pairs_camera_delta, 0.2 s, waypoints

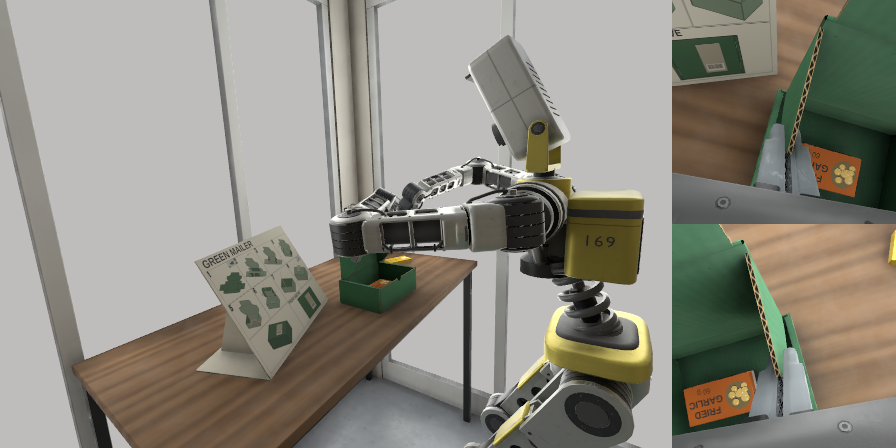R 197 71 1157, -30 82 48, 69 -17 70, 2. L 64 107 1003, -34 84 43, 59 -17 79, 2. Base. Camera 438, -7 -98 -17

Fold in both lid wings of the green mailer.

R: position x=+5 y=+5 z=-4 rotation rx=+3.2 ry=+2.3 rz=+4.3 grip=-2 | L: position x=+5 y=+5 z=+1 rotation rx=+2.9 ry=-3.7 rz=+3.2 grip=-2 | base forward=+0 left=+0 turn_left=+0.0
